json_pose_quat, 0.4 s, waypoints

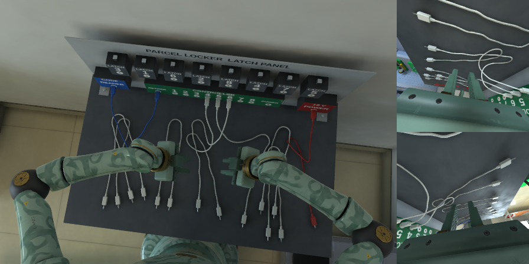R 421 -86 119, 4 52 -86, -100 7 0, 25. L 409 39 121, 5 -52 -85, 100 6 2, 25. Base. Camera 293 -19 1203, 20 3 -98, 13 -99 0
{"right": {"position": [0.421, -0.086, 0.119], "rotation": [0.198, -0.657, 0.704, 0.182], "gripper": 0.025}, "left": {"position": [0.409, 0.039, 0.121], "rotation": [0.204, 0.661, 0.699, -0.180], "gripper": 0.025}, "base": [0.000, 0.000, 0.000]}

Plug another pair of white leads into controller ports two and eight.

{"right": {"position": [0.360, -0.136, 0.103], "rotation": [0.132, -0.834, 0.481, 0.238]}, "left": {"position": [0.343, 0.039, 0.105], "rotation": [0.135, 0.841, 0.470, -0.232]}}
